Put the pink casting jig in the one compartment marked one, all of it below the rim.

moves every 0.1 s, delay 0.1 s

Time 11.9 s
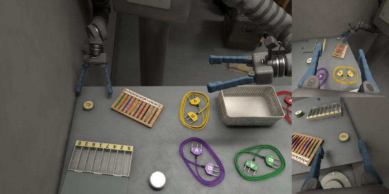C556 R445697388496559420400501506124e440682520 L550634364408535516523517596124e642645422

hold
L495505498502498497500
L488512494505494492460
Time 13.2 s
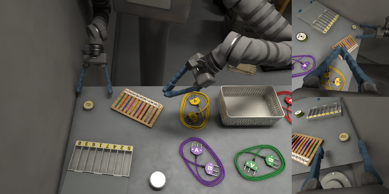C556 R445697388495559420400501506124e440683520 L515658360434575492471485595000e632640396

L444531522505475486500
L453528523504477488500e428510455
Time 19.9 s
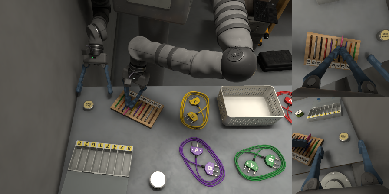C556 R445697388496559420400501506124e440682520 L484700373482592466412500548000e563612353

L494500489
L496500492
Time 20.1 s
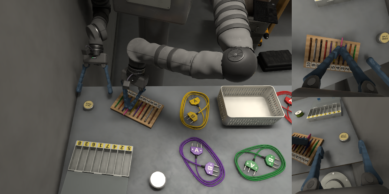C556 R445697388496559420400501506124e440682520 L483700371481592466412500548000e563612353

L497500494
L498496496
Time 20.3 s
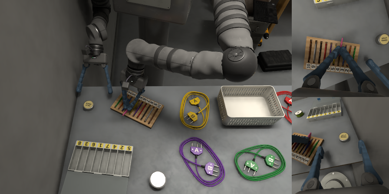C556 R445697388496559420400501506124e440682520 L482699370482592466412500548000e563612353

L498492496
L496490494
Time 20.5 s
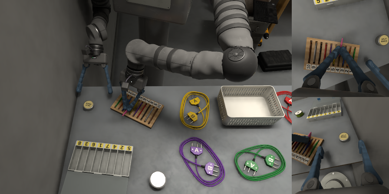C556 R445697388496559420400501506124e440682520 L482699369482592466412500548000e563612353

L495491491500500500513
L493494487
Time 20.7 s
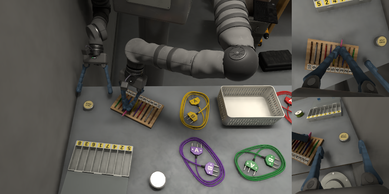C556 R445697388496559420400501506124e440682520 L481697368481592466412500548000e563611353

L492497485
L492499486
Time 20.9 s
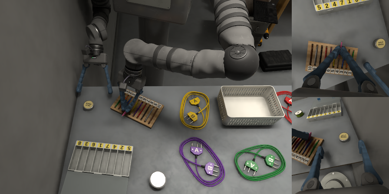C556 R445697388496559420400501506124e440682520 L480696366482592466412500548008e563610353

L494500489
L496501493
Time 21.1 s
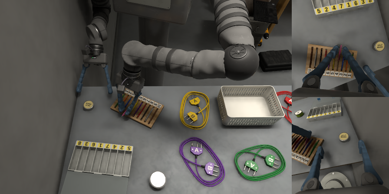C556 R445697388496559420400501506124e440682520 L479696364482592466412500548013e563610353

hold
hold
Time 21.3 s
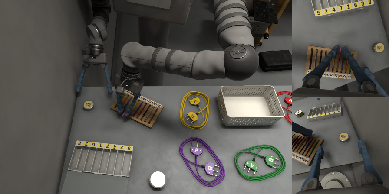C556 R445697388496559420400501506124e440682520 L478696363482592466412500548013e563610353

hold
L500503500
L500507500
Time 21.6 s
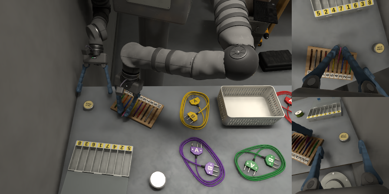C556 R445697388496559420400501506124e440682520 L478696362482592466412500548013e563610353

L500509500
L500509500
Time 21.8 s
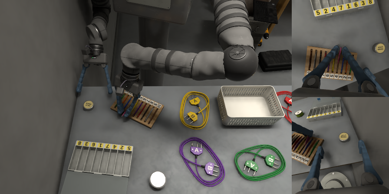C556 R445697388496559420400501506124e440682520 L478698362482592466412500548013e563611353

L500506500
hold
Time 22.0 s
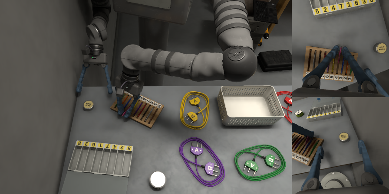C556 R445697388496559420400501506124e440682520 L478699363482592466412500548013e563612353

hold
L500501500500500500494
L500501500500500500494
